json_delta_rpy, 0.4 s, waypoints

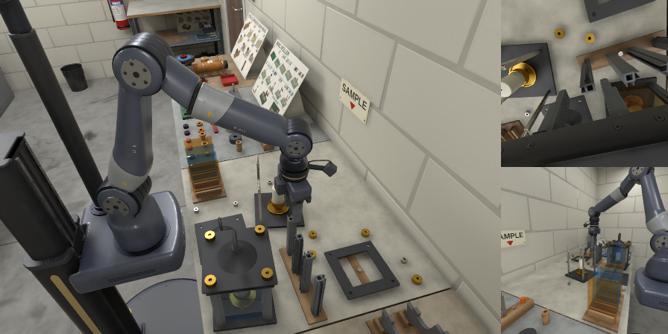R 473 -141 1033, 0 0 -100, 1 -100 0, 47. Base. Camera 257 -685 1652, 16 76 -63, 97 -24 -5

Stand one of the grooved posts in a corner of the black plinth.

{"arm": {"position": {"x": -5.5, "y": -2.8, "z": -29.9}, "rotation": {"roll": -0.3, "pitch": 0.0, "yaw": 0.6}, "grip": 0.36}, "base": {"forward": 0.1, "left": 0.0, "turn_left": 0.0}}
